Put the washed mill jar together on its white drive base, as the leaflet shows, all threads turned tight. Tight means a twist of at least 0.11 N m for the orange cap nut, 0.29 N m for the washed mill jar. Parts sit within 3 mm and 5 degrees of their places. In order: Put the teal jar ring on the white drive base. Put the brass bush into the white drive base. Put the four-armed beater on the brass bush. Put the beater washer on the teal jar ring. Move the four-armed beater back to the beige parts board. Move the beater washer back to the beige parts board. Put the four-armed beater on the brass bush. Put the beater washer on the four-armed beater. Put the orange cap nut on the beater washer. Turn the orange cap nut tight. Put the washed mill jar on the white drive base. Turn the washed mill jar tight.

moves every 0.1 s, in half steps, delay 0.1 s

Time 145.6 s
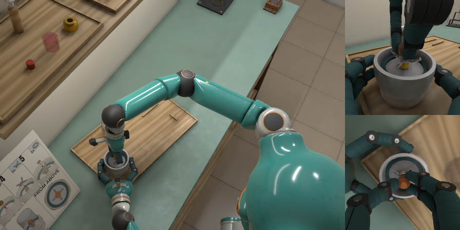C555 R475805418500600499476500597008t500486645i512512646m488512646e530760467 L475817416481517597598500519084t500554645i512452647m488452647e527804298

R498500501501612497500
R498500501501606497500
R498500501501568497500
R500500500
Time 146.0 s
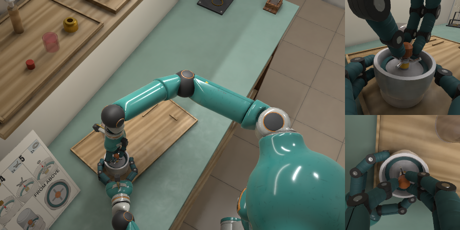C555 R475805418500600500551500586008t500486645i512512646m488512647e530761467 L475817416481517597598500519084t500554645i512452647m488452647e527804298

R500500500500504500500
hold
hold
R500498500500498500500t500514494i500490496m500489496
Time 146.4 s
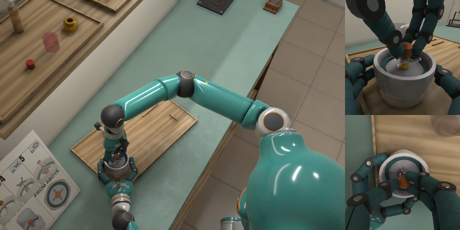C555 R475805418500600500555500584008t500486645i512512646m488512647e530761467 L475817416481517597598500519084t500554645i512452647m488452647e527804298

R500498500500496500500t500505499i500496499m500496499
R500498500500492500500t500499500i500501500m500501500
R500498500498484501500t500498500i500502500m500502500
R500500500498448501500t500497499i500503499m500503499e501492502
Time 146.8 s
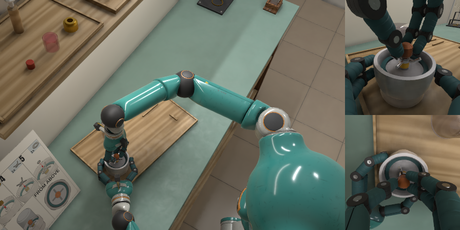C555 R475805418500600500551500586012t500484646i512514647m488514647e530761467 L475817416481517597598500519084t500554645i512452647m488452647e527804298

R500500500499410503500t500497499i500504499m500504499
R502498499499390503500t500495500i500505500m500506500
R502500499497388504500t500497500
R500502500497388504500m500502500
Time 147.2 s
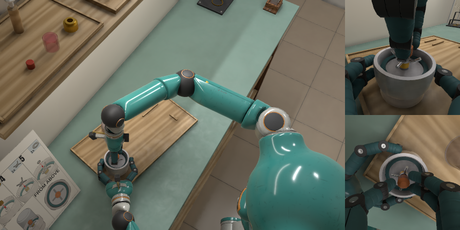C555 R475804418500600500488500599021t500480645i512518646m488519646e530760467 L475817416481517597598500519084t500554645i512452647m488452647e527804298

R501502502499388503500e501494502
R501500502499386503500
R500498500497386504500
R501502502498386501500
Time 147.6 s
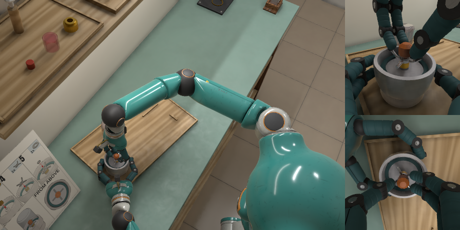C555 R475804418500600499418500558023t500479645i512519646m488520646e530759467 L475817416481517597598500519084t500554645i512452647m488452647e527804298

R501500502499388503500
R500500500497386504500e501494502
R498500501497386504500 L500500500
R498500501499388503500
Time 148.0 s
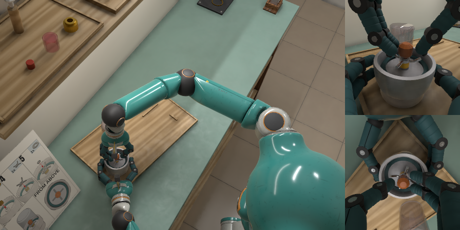C555 R475805418500600499402500478023t500479645i512519646m488520646e531760468 L475817416481517597598500519084t500554645i512452647m488452647e527804298

R498502501499388503500
R498500501499386503500
R499500503499386503500e500494500
R498500501499388503500
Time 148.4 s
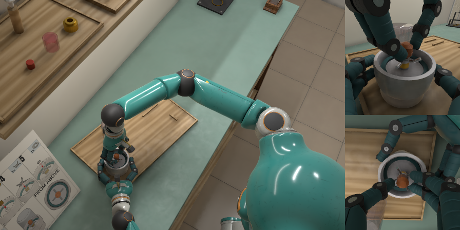C555 R475805418501600500450500413023t500479645i512519646m488520646e530760467 L475817416481517597598500519084t500554645i512452647m488452647e527804298

R498500501497388504500
R499500498496386502500
R498500501499388503500e500496500
R497500499499386503500
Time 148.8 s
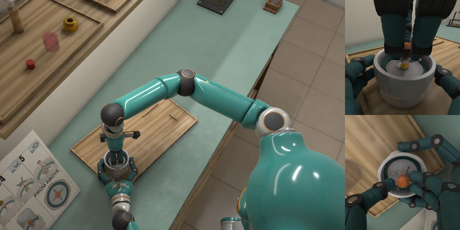C555 R475805418501600499531499405023t500479645i512519646m488520646e530760467 L475817416481517597598500519084t500554645i512452647m488452647e527804298

R499500498499388503500
R499500498497388504500
R500500500497386504500e501496502
R500500500499386503500
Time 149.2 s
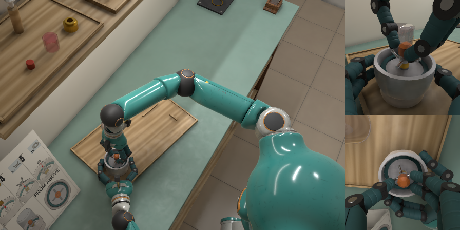C555 R474805418501600500591499459023t500479645i512519646m488520646e530759467 L475817416481517597598500519084t500554645i512452647m488452647e527804298

R499500498499388503500
R500500496497388504500
R501500497497396504500e501496502
R500500500499434503500
